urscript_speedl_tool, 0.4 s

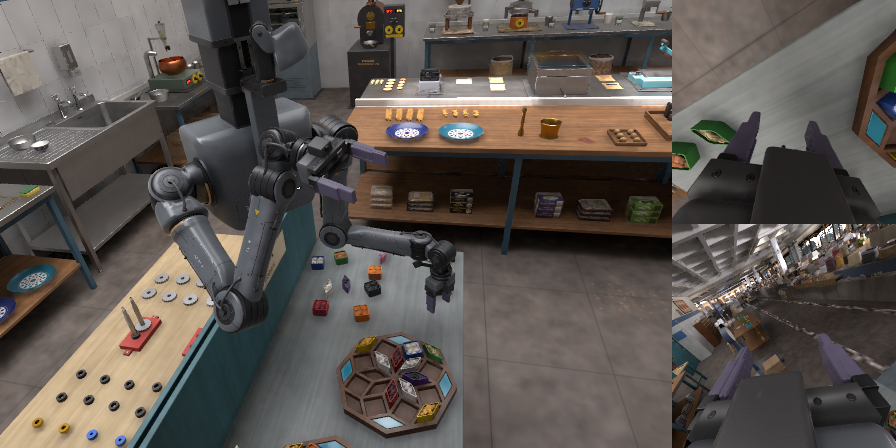R 23 368 707, 79 8 -60, -60 26 -76, 94. L 259 1069 1093, -1 100 -1, -79 -1 -62, 65. Base. Camera 1143, -5 55 83, 100 8 0

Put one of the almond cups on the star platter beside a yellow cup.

speedl(in_tool([0.000, 0.000, 0.000, 0.00, 0.00, 0.00]), a=5) # right
rq_move(0) # right
speedl(in_tool([-0.136, -0.199, 0.000, 0.00, 0.00, -0.07]), a=5) # left
rq_move(78) # left
set_base([0.000, 0.000, 0.000])
